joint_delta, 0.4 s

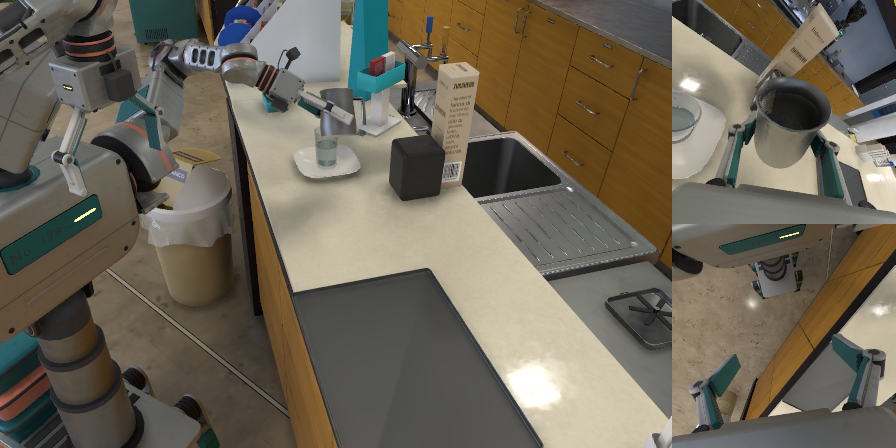R joints 152 2 -97 63 -90 147 -170, 343 7 346, 0 0 -100, 0 100 0, 144. L joints 63 125 -32 136 -121 72 71, 407 593 204, 79 37 -49, 60 -62 50, 79. Torso joints 328. Camera 987 -488 785, -39 71 -59, 87 48 1

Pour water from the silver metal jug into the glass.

R500499500499500501499501 L205477734492423561474491
